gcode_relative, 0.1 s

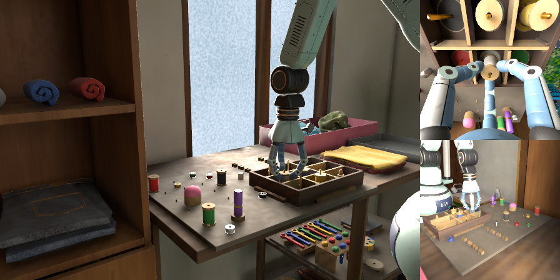R 355 -96 67, 2 0 -100, -63 78 -1, 24, tips 0 -19 146, 18 10 146, -17 10 146. Base. Camera 1 731 366, 57 -79 -23, -81 -59 -2

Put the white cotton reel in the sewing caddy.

G91 G1 X-0.5 Y0.2 Z-1.3 A0.0 B0.0 C0.0 S8.3
M100 (thumb) 0.0 1.3 -0.7
M100 (index) -1.0 -0.5 -0.5
M100 (middle) 1.0 -0.5 -0.5
